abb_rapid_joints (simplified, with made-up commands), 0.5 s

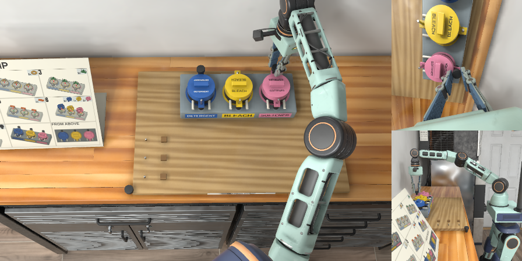R joints 28 58 61 47 -48 94 -101, 664 -77 132, -1 0 -100, 92 39 -1, 25. Torso joints 441. Base. Camera -56 188 1239, 42 -1 -91, -1 -100 1
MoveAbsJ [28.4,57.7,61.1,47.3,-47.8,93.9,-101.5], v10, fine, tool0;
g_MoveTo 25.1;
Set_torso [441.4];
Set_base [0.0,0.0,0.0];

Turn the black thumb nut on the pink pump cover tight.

MoveAbsJ [26.5,55.0,52.6,47.3,-40.6,91.8,-43.0], v80, fine, tool0;
g_MoveTo 16.0;
Set_torso [440.0];
